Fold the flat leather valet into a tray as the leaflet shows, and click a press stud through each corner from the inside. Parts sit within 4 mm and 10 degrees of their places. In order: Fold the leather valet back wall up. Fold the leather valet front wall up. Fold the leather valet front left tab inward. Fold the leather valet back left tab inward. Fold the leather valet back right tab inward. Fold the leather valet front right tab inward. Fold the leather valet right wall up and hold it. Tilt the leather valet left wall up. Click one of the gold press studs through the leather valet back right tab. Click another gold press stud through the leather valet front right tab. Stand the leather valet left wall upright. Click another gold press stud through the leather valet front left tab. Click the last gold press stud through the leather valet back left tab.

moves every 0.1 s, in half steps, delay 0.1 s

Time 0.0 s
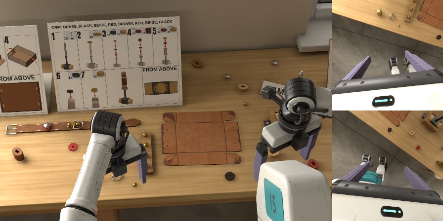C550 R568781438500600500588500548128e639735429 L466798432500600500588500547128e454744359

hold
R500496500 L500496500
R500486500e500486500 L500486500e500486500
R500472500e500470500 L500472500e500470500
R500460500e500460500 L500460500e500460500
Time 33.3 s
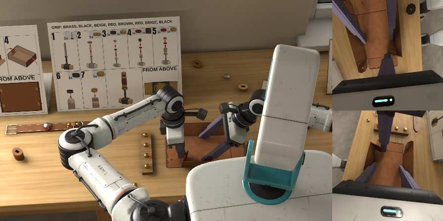C550 R524848500442582498497500600082e632790471 L509847494513599500503500400000e443771446

L493490528
L477472538501500498500
L467458548503500500500
L464454561507500501500
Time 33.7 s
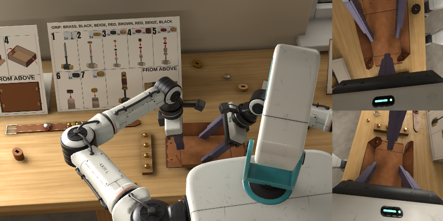C550 R524848500442582498497500600082e632790471 L505841502514599501503500400000e444769447

L470460573510500500500
L475476583510500500500
L481492585509500502500e537490527
L488514567
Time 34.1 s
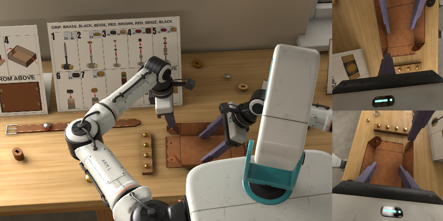C550 R524848500442582498497500600082e632790471 L499835519514599507503507400000e449766452

L491534544503500500500
L494558521
L499568502
L501542480
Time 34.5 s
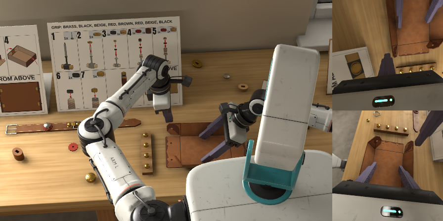C550 R524848500442582498497500600082e632790471 L498846525514599508503508400000e454771454

L500508462
L501496450497500500500
L509500443493500499500e472492483
L522504446493500499500
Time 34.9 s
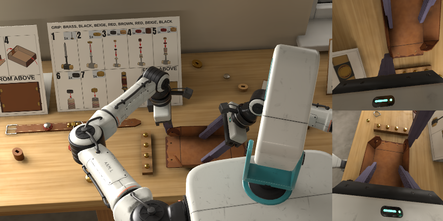C550 R524848500442582498497500600082e632790471 L499847514514599507503506400000e447771449

L531504451493500499500
L534504463493500499500
L533502478
L526502490
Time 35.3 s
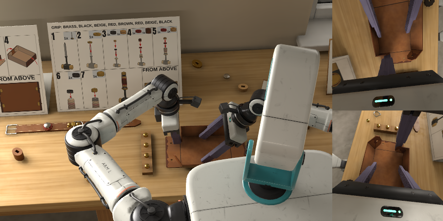C550 R524848500442582498497500600082e632790471 L506847506514599503503503400000e446771449

R500512500 L519500495
R500504500 L508496486497500500500
R504490501500500497460 L503490477495500496500
R527462508505500491460 L525484479496500482500
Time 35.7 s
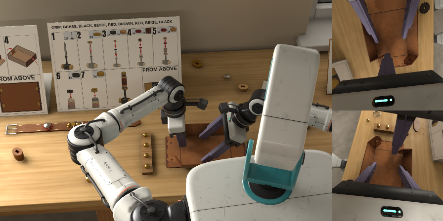C550 R525848500443582498497500600082e632790471 L509846503515599501503501400000e446771449

R551440520508502483460 L554484484499500469540
R565452534515504468500 L566490491501500460540
R570470547522504456460e485432526 L565502495500500454540e483536476
R567478553524504453460 L557514499501500457540
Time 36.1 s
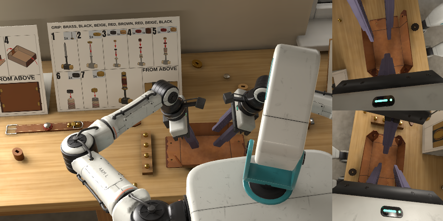C550 R538837507463592510498489599042e633778475 L522844500542591501503500400010e443777445

R567480561526506457460 L547522502502500466540
R559494577531506471460 L530522501502500478540
R548508587532502485460 L510520500500500490532
R532518563522500495500 L502512501
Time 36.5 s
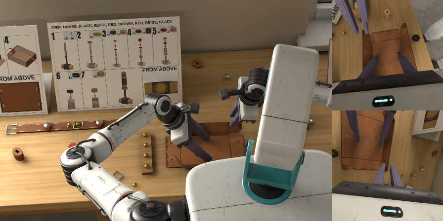C550 R551836523485594532497468595000e632771477 L529848500558582502503500400082e442784442

R517524534511500499500
R504518514
hold
hold
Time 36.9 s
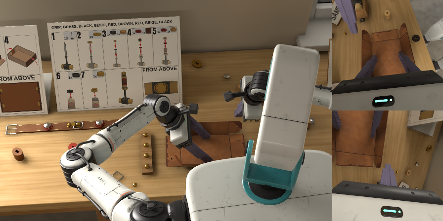C550 R553839528485592536497463593000e633773476 L529848500558581502503500400082e442784442

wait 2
R502538501502502501500
R502568497
R503548480496502502500
R501510463489502501500e506496499
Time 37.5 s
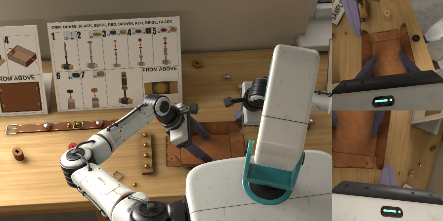C550 R553847527485592537498462593000e633777475 L529848500558581502503500400082e442784442

R501506444480500499500
R495504442476498499500
R484502444473500499500
R473504448476500499500
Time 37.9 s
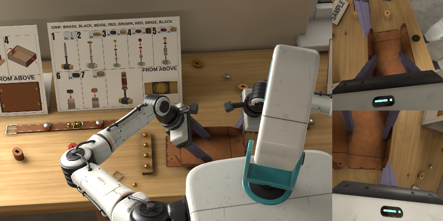C550 R552848516485596523498477597000e632776476 L529848500558581502503500400082e442784442

R467504458480500499500
R468500472487500500500
R474500487493500499500
R479500494
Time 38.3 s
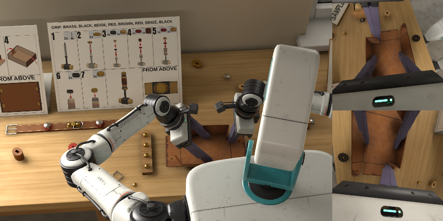C550 R545848507486598510498489599000e626777477 L529848500558581502503500400082e442784442

R493496487493500499500
R506488474487500500500
R521472463487500500500
R533458455490500500500
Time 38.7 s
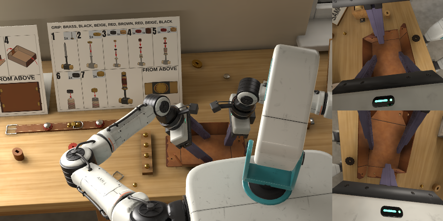C550 R545846503486599504498496600000e627776477 L529848500558581502503500400082e442784442

R534454440493500499500
R530460427e542478492
R523476419
R519494421
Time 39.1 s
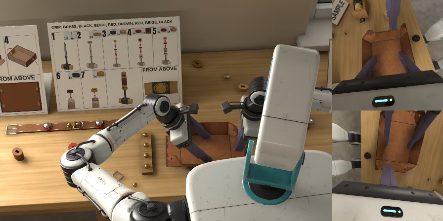C550 R552836489486599501498499600000e636773475 L529848500558581502503500400082e442785442

R514516437
R509534459
R504554482
R500564500
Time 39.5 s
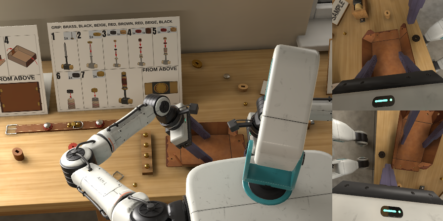C550 R554841476486599500498499600000e639777473 L529848500558581502503500400082e442785442

R500540523
R500508538
R496496547
R489500553
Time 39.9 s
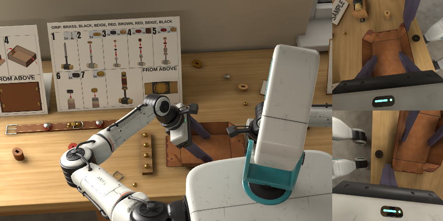C550 R554847482486599500498500600000e638779473 L529848500558581502503500400082e442785442

R478502554
R470504550
R466502540
R467500525
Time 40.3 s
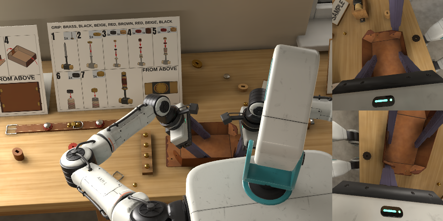C550 R549848493486599499498501600000e630779476 L529848500558581502503500400082e442785442

R473500512
R479500507502500501500e483496505
R490496515e492492504
R504492527503494500500e500488503
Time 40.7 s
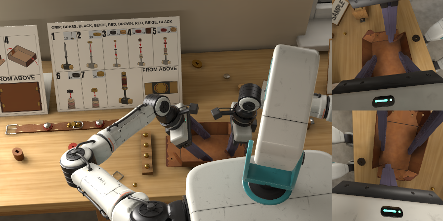C550 R544848496486599500498500600000e626778477 L529848500558581502503500400082e442784442

R523484526508468493500
R538478520514440486500
R542480515519428482500
R538486513519428482500
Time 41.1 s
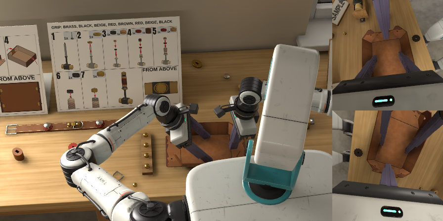C550 R550844501493600504467493594000e627773478 L529848500558581502503500400082e442784442

R534494509519428482500
R530502504519426482500
R526504503518426481500e516476500
R524504501518426481500
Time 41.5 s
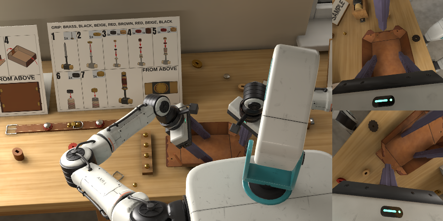C550 R557843502500598518420489559000e631768478 L529848500558581502503500400082e442785442

R526504503519426482500
R523504503518430484500
R516502502513448487500
R509502502507468491500
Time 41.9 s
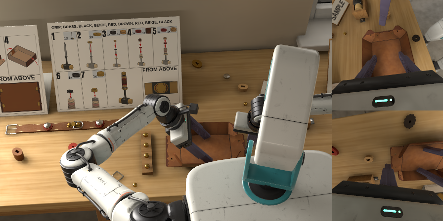C550 R562843502500595532400497508000e636765476 L529848500558581502503500400082e442785442

R504502501504484495500
hold
hold
hold
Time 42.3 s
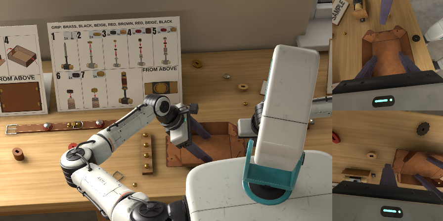C550 R563843502499594534400500497000e637765476 L529848500558581502503500400082e442785442

hold
R499512502
R497522500
R497526500
R494524501500502500500
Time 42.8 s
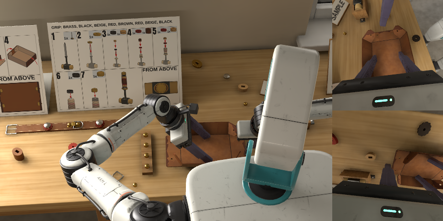C550 R563847502499594534400500498000e636767476 L529848500558581502503500400082e442785442

R492518501
R492514501
R490508500
R486504499
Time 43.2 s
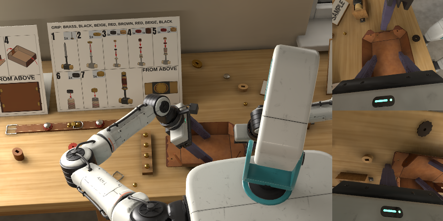C550 R561850502500594534400500499000e634769477 L529848500558581502503500400082e442785442

R484502500
R487502500
R487498500
R487492500
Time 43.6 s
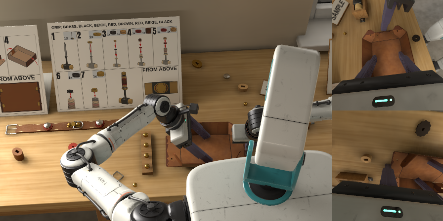C550 R560850502501594534400501499000e632769477 L529848500558582502503500400082e442785442

R487486500
R488482498
R486480499
R483478499
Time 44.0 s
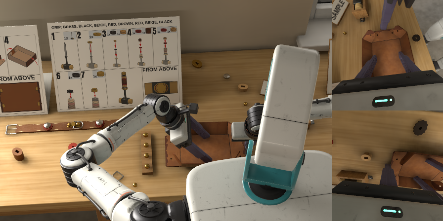C550 R559846502501594534400501499000e632767477 L528848501558582502503500400082e442784442

R477476500
R473478499
R470482499
R467486500
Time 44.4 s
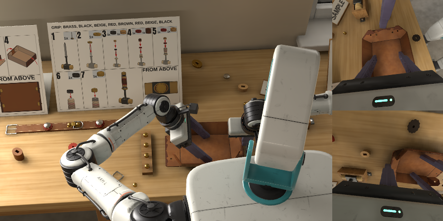C550 R556841502501594534400501499000e629765478 L528848501558582502503500400082e442784442

R468490498
R474496497
R486498499
R497500500
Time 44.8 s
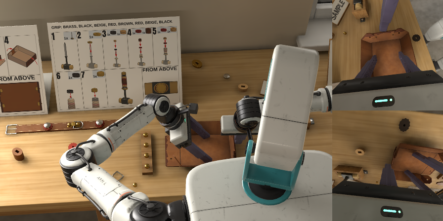C550 R551839502500594534400500499000e625764479 L528848501558582502503500400082e442785442

R513498503499502502500e512492497
R527494501498508503540e528492494
R532494502494522508540e531494494
R530500501488536511540e529506492
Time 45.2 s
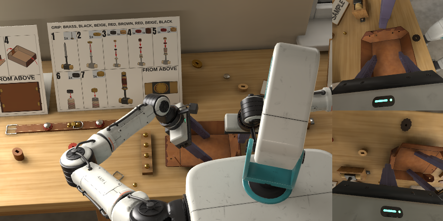C550 R555839502499595532400497507000e630763478 L528848501558582502503500400082e442785442

R524500501484550513540e523510493
R522502502482558516540
R520504501481560518540
R519502502481562518527
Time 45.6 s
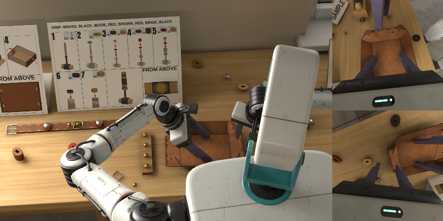C550 R560839502498598520413489548077e635766476 L528848501558582502503500400082e442784442

R517504501481562518500
R514504501481560518500
R508508499481558518500
R501512498481558518500
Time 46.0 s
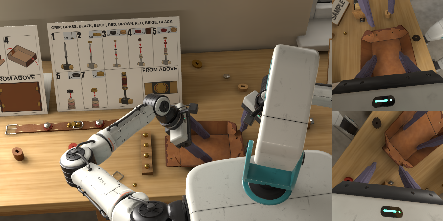C550 R563839502490599507447489584084e641770474 L528848501558582502503500400082e442784442

R498514499482560516500e519512489
R496514499482558516500
R493518499485548516500
R491520498488536516500
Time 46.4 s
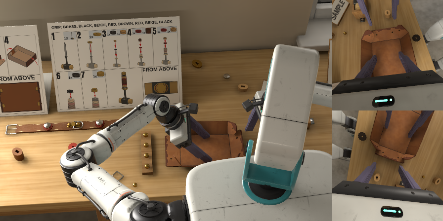C550 R562843502479598500488497599084e645774471 L528848501558582502503500400082e442784442

R494512501493520509500
R499504502
hold
R500502500
hold
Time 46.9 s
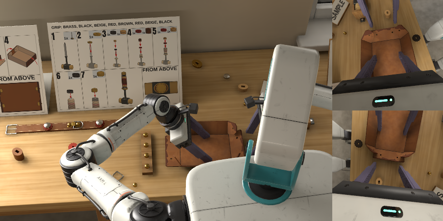C550 R562844502475597499497500600084e646775470 L528848501558582502503500400082e442784442

hold
R494512501499502504500
R487522500499502507500
R487518500500502510500
R487506500500500510500
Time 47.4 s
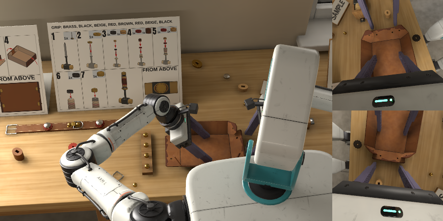C550 R560847502472596499498500600084e647778469 L528848501558582502503500400082e442784442

R487494500500500510500
R486486502500500510500
R487486500498500509500
R484488500500500510500
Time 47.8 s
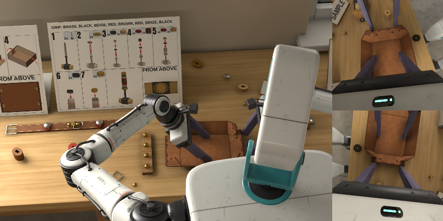C550 R557846501464593499498500600084e648778468 L528848501558582502503500400082e442784442

R482490501501500511500
R482490501498500512500
R480488499499500514500
R479486501499500514500
